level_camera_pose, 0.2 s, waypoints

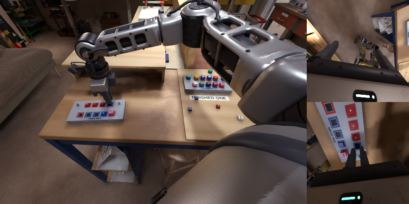R -174 380 350, 0 100 0, -11 0 99, 13. L -422 119 -64, 0 100 0, 62 0 78, 110. Base. Head -34 49. Camera 435, 0 75 66, 100 0 0
R456595337500600500489500599013 L394530234500600500562500578110 B500500500 E500500

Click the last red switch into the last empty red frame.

R461590337500600500490500599029 L394530234500600500563500578110 E502500
